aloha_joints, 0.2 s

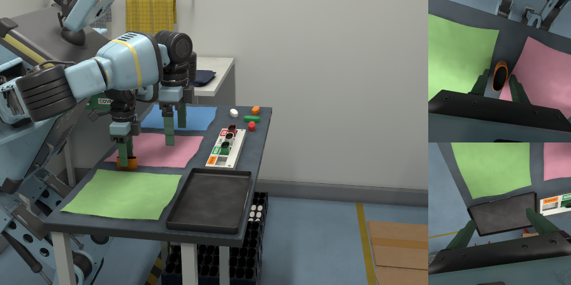R joints 148 48 -97 103 -72 98 -125, 505 -250 188, 0 0 -100, 0 100 0, 110. L joints 122 -3 -90 112 88 -91 116, 311 -89 32, 0 -1 -100, -3 100 -1, 43. Torso joints 295. Base. Camera 811 -1400 642, -17 91 -38, 98 18 -2
[2.123, -0.054, -1.569, 1.949, 1.529, -1.582, 2.028, 0.40, 2.588, 0.843, -1.689, 1.791, -1.255, 1.702, -2.189, 1.00, 0.295, 0.000, 0.000, 0.000]

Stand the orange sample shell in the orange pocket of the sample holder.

[2.123, -0.053, -1.568, 1.949, 1.530, -1.583, 2.028, 0.37, 2.588, 0.843, -1.689, 1.791, -1.255, 1.702, -2.189, 1.00, 0.295, 0.000, 0.000, 0.000]
